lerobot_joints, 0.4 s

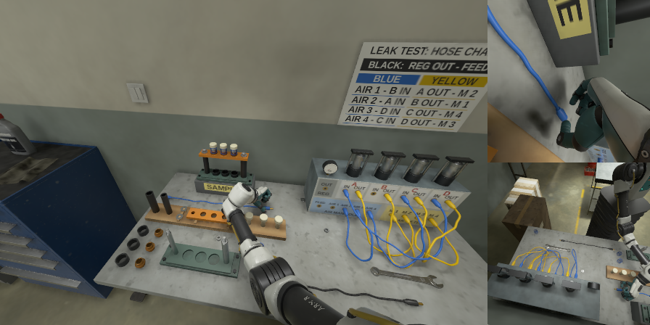R joints 36 -1 53 -50 -73 26, 576 -354 861, -30 -52 -80, 87 -49 0, 18, tips 17 24 106, 17 70 108, 6 44 74, -10 40 66, -21 39 59. Torso joints 379. Base. Head -22 33. Camera 85 -36 1499, 76 -31 -56, -38 -93 1
{"j1.pos": 36.5, "j2.pos": -1.4, "j3.pos": 53.3, "j4.pos": -49.9, "j5.pos": -73.0, "j6.pos": 26.1, "grip.pos": 19, "thumb_x.pos": 17.1, "thumb_y.pos": 23.8, "thumb_z.pos": 106.3, "index_x.pos": 17.2, "index_y.pos": 70.3, "index_z.pos": 108.1, "middle_x.pos": 6.4, "middle_y.pos": 43.6, "middle_z.pos": 74.0, "ring_x.pos": -9.5, "ring_y.pos": 39.9, "ring_z.pos": 66.3, "little_x.pos": -21.1, "little_y.pos": 38.7, "little_z.pos": 59.3, "t1.pos": 378.9, "forward.pos": 0.0, "left.pos": 0.0, "turn_left.pos": 0.0, "pan.pos": -22.0, "tilt.pos": 33.1}

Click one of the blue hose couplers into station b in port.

{"j1.pos": 35.9, "j2.pos": -1.0, "j3.pos": 50.2, "j4.pos": -50.6, "j5.pos": -70.3, "j6.pos": 28.8, "grip.pos": 19, "thumb_x.pos": 17.1, "thumb_y.pos": 23.6, "thumb_z.pos": 106.3, "index_x.pos": 17.3, "index_y.pos": 70.3, "index_z.pos": 108.0, "middle_x.pos": 6.4, "middle_y.pos": 43.6, "middle_z.pos": 74.1, "ring_x.pos": -9.5, "ring_y.pos": 39.8, "ring_z.pos": 66.2, "little_x.pos": -20.9, "little_y.pos": 38.7, "little_z.pos": 59.4, "t1.pos": 379.0, "forward.pos": 0.1, "left.pos": 0.0, "turn_left.pos": 0.0, "pan.pos": -22.1, "tilt.pos": 33.2}
